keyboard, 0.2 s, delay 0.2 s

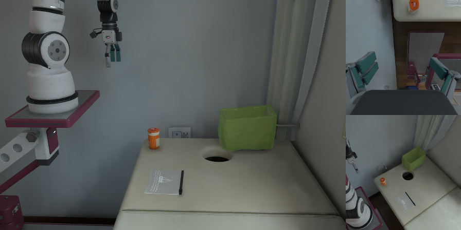R -266 264 1394, 0 100 0, -6 0 -100, 120. Camera 634, 0 34 94, 100 1 0

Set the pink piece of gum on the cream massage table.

> d2 f12
